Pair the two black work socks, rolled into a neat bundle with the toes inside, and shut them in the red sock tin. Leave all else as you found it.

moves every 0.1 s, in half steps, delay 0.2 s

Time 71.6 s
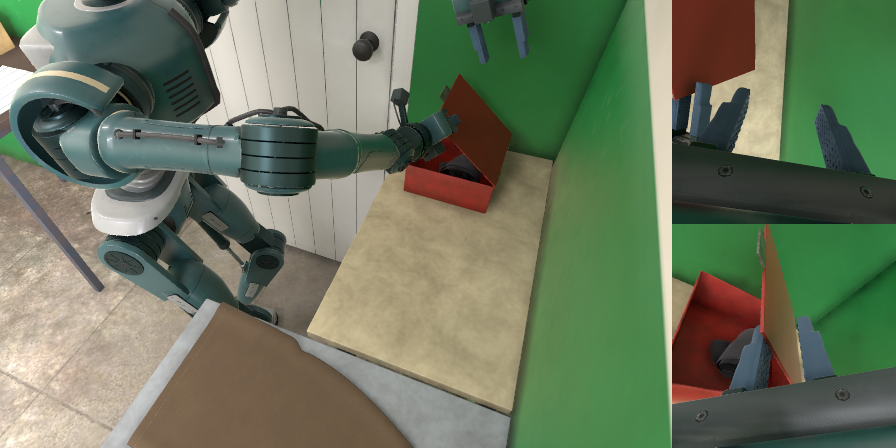C548 R551641438563529572561424478025e478583349 L569602434541590485574458448060e491571489

R480540511482482475500e502540498
R482542510483482477500e499544494 Le500502500
R485544507483484477500e496548493
R487544505483484477500e498540498
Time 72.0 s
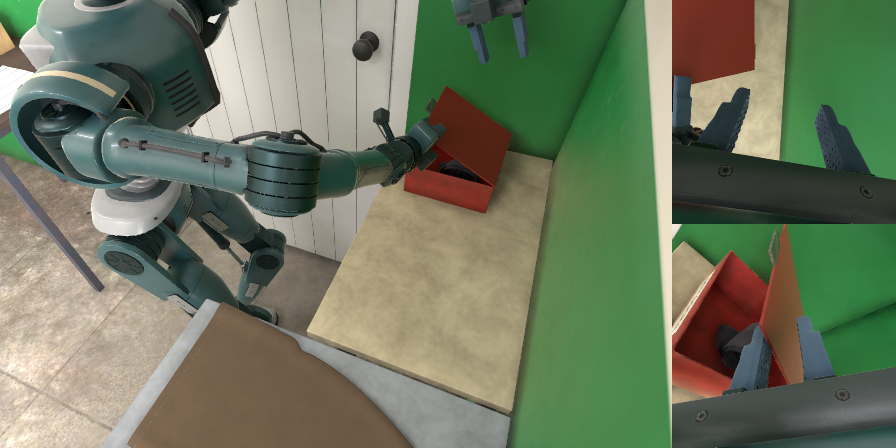C548 R546649441558529576547412498025e478590348 L569602434541590485574458448060e491572489

R489546505485484477500e502532510
R493536504487486480500
R495520503
hold
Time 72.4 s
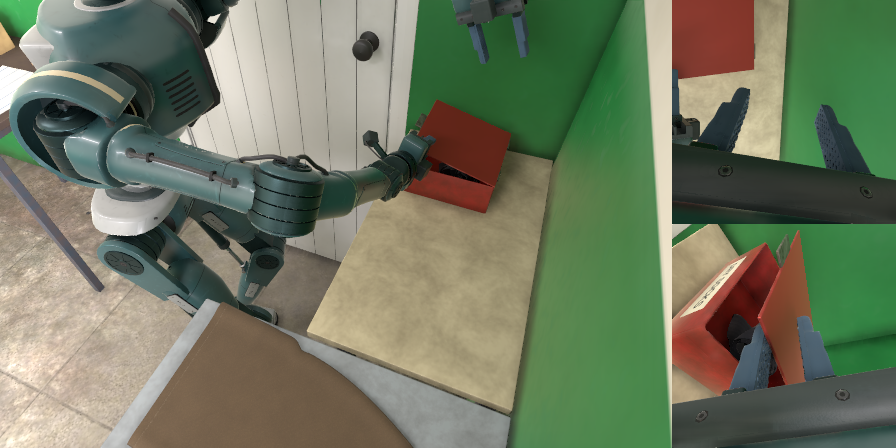C548 R543658442553529579531406514025e478599348 L569602434541590485574458448060e491572489

R498500500500500500500
hold
R500500500
R500502498
R498508492
R494510483
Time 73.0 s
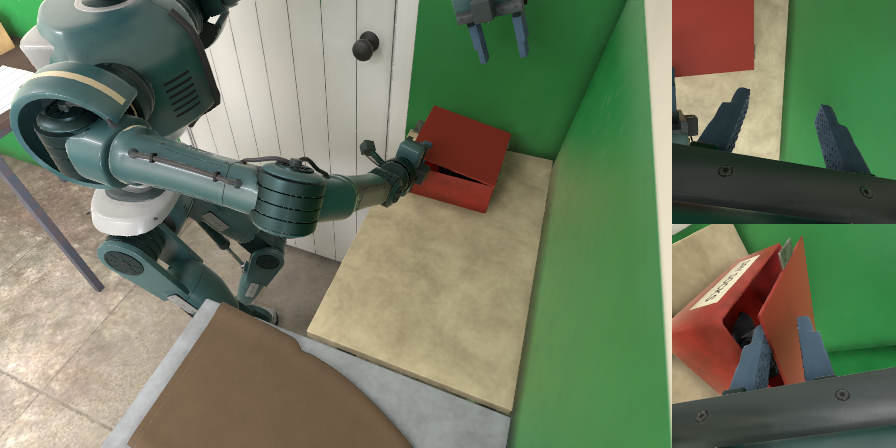C548 R542661442552529580526405518025e478600349 L569602434541590485574458448060e491572489

R488502474
R482492465e483502459
R479482453e473498443
R473476443500500500535e470484439
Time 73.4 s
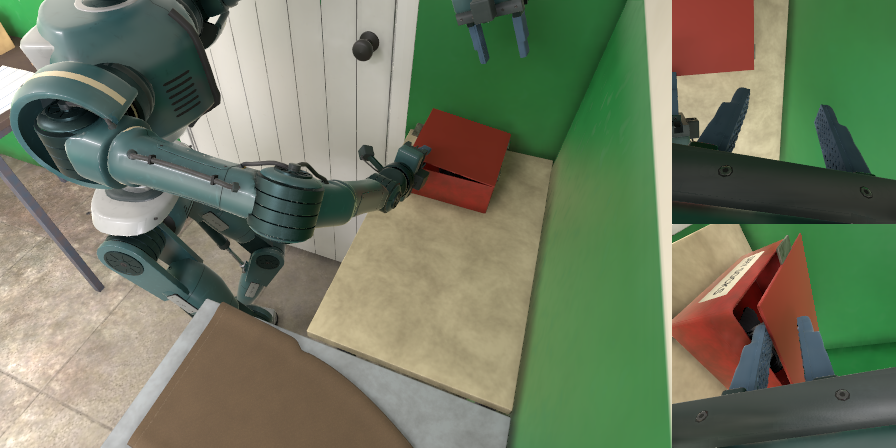C548 R541662439552529580526405518025e477600347 L569602434541590485574458448060e491572489

R470466437
R467464434
R466460432
R468466438e454472443
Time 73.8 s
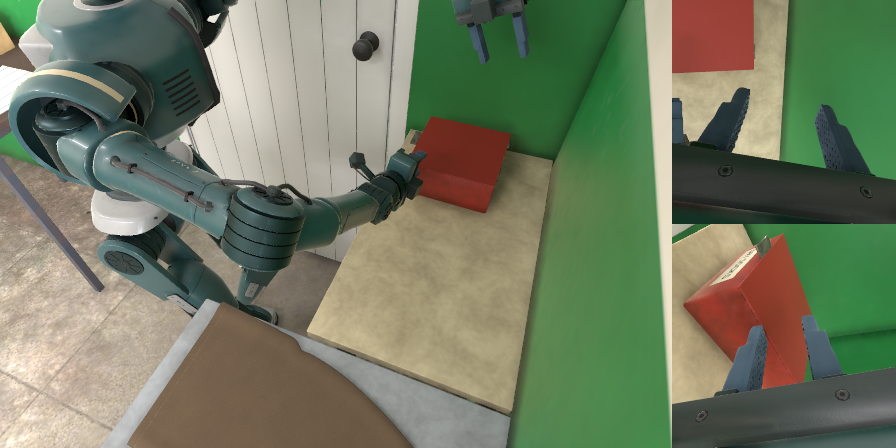C548 R536657428552529580526405518038e471597334 L569602434541590485574458448060e491572489

R475472452e461484455
R485482471e476488475
R495490487e490492490
Le499496496
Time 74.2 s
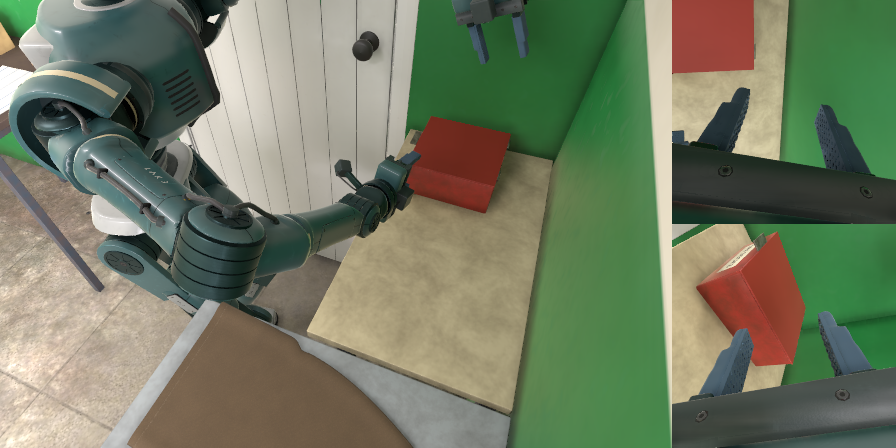C548 R529650415552529580526405518060e462592322 L569602434541590485574458448060e491572489

hold
hold
hold
R500502500
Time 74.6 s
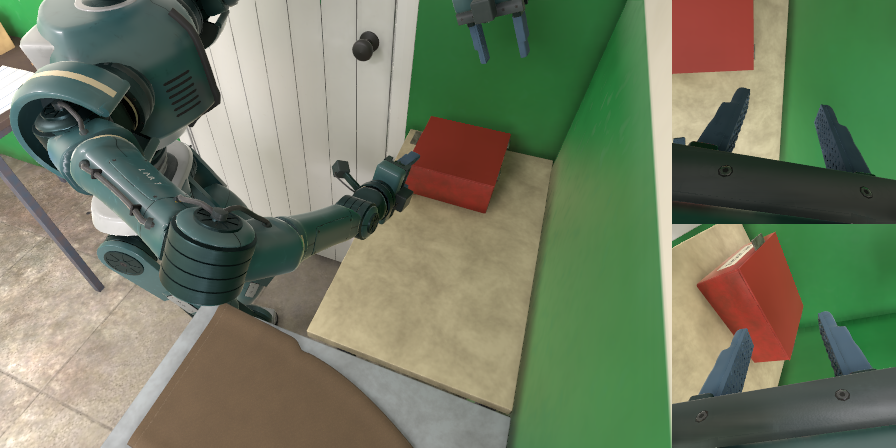C548 R529648413552529580526405518060e460591321 L569601434541590485574458448060e490571489

hold
hold
hold
hold
